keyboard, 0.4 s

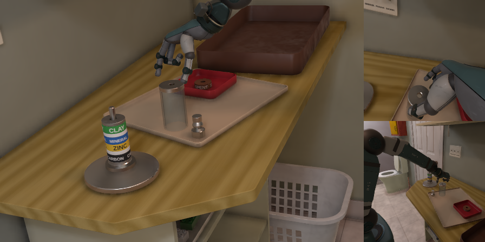R -66 428 1187, -34 88 -33, -70 0 71, 48, tips 15 4 124, 15 90 126, 6 43 74. Base. Camera 565, -4 42 91, 100 10 0

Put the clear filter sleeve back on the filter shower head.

> a1 f14
